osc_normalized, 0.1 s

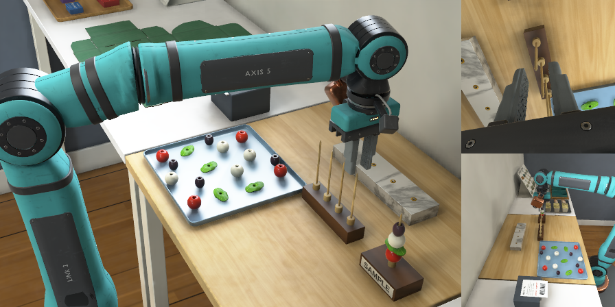R 521 -130 171, -1 0 -100, -100 0 1, 24. Camera -93 -864 834, 37 74 -57, 90 -44 0

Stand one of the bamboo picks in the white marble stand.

[0.001, -0.001, -0.082, 0.000, 0.000, 0.000, 0.57]
